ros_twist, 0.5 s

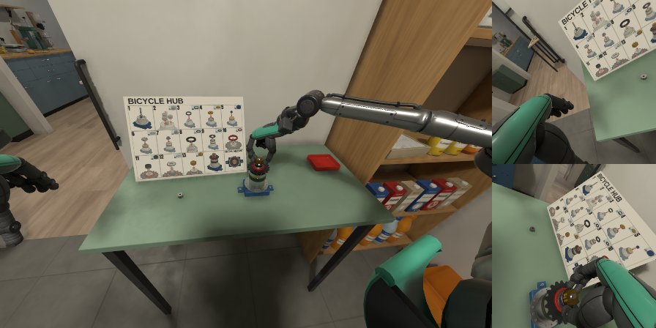R 509 -270 141, -1 0 -100, 83 55 -1, 27, tips 15 26 124, 24 68 126, 7 68 126, -10 41 65, -22 40 58. L 451 213 195, 0 0 -100, -100 0 0, 96, tips 15 12 123, 21 -106 124, 4 -106 125, -13 -107 122, -28 -104 102. Base. Camera 143 -37 448, 71 -36 -61, -41 -91 6

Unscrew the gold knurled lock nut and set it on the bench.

right_twist: {linear: {x: 0.001, y: 0.002, z: 0.001}, angular: {x: -0.01, y: 0.00, z: -1.83}}
right_gripper: {position: 0.027}
right_thumb: {thumb_x: 0.000, thumb_y: 0.000, thumb_z: 0.000}
right_index: {index_x: 0.000, index_y: 0.000, index_z: 0.000}
right_middle: {middle_x: 0.000, middle_y: 0.000, middle_z: 0.000}
right_ring: {ring_x: 0.000, ring_y: -0.002, ring_z: 0.000}
right_little: {little_x: 0.001, little_y: -0.002, little_z: 0.003}
left_twist: {linear: {x: 0.000, y: 0.000, z: 0.000}, angular: {x: 0.00, y: 0.00, z: 0.00}}
left_gripper: {position: 0.096}
left_thumb: {thumb_x: 0.000, thumb_y: 0.000, thumb_z: 0.000}
left_index: {index_x: 0.000, index_y: 0.000, index_z: 0.000}
left_middle: {middle_x: 0.000, middle_y: 0.000, middle_z: 0.000}
left_ring: {ring_x: 0.000, ring_y: 0.000, ring_z: 0.000}
left_little: {little_x: 0.000, little_y: 0.000, little_z: 0.000}
cmd_vel: {linear: {x: 0.000, y: 0.000}, angular: {z: 0.000}}
